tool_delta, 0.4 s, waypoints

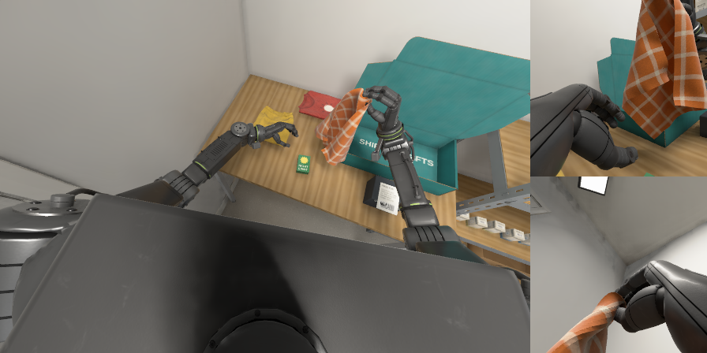R 261 338 378, -83 -17 53, 15 -99 -9, 0, tips 13 38 102, 17 48 105, 4 45 104, -11 42 102, -23 44 91. L 102 572 410, 76 61 -22, -58 50 -64, 35, tips 12 -16 104, 18 -63 105, 3 -63 105, -11 -64 102, -23 -65 92. Base. Camera 1538, 0 91 41, 100 0 0

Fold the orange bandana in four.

R500500500t502513494i499489495m500497499 L500500500500500500501t500500500i500501500m500499500r500500500l500499500 B500500500
